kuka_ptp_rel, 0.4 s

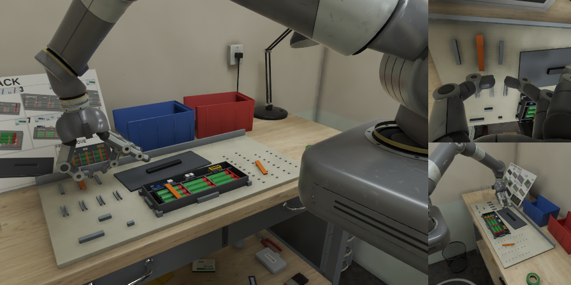R joints -45 60 -29 72 4 68 94, 647 290 54, -2 -12 -99, -12 -98 13, 16, tips 0 -20 158, 30 123 159, 0 19 160, -30 122 159. Torso joints 835. Base. Camera -79 515 436, 71 -59 -39, -64 -77 1

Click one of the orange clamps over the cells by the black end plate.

PTP_REL {A1 2.91, A2 7.68, A3 0.25, A4 -14.83, A5 -2.10, A6 7.88, A7 0.04}
GRIP(15.9)
SET_ring({ring_x 0.0, ring_y 0.8, ring_z -1.0})
